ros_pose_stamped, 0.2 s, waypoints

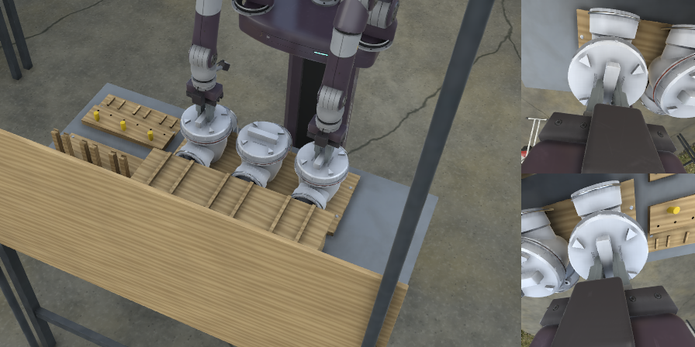R 395 -185 181, 0 0 -100, -6 -100 0, 20. L 398 185 181, 0 0 -100, -7 -100 1, 20. Base. Camera 1640 502 1559, -61 -25 -76, -41 91 3
right_pose: {position: {x: 0.3955, y: -0.1854, z: 0.1808}, orientation: {x: 1.000, y: -0.029, z: -0.001, w: 0.001}}
right_gripper: {position: 0.0195}
left_pose: {position: {x: 0.3976, y: 0.1846, z: 0.1813}, orientation: {x: 0.999, y: -0.033, z: -0.001, w: 0.003}}
left_gripper: {position: 0.0195}
base: {forward: 0.0000, left: 0.0000, turn_left: 0.000}

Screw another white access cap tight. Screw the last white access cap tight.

right_pose: {position: {x: 0.3955, y: -0.1851, z: 0.1812}, orientation: {x: 0.965, y: -0.261, z: -0.001, w: 0.001}}
right_gripper: {position: 0.0000}
left_pose: {position: {x: 0.3984, y: 0.1842, z: 0.1815}, orientation: {x: 0.965, y: -0.261, z: 0.007, w: -0.001}}
left_gripper: {position: 0.0000}
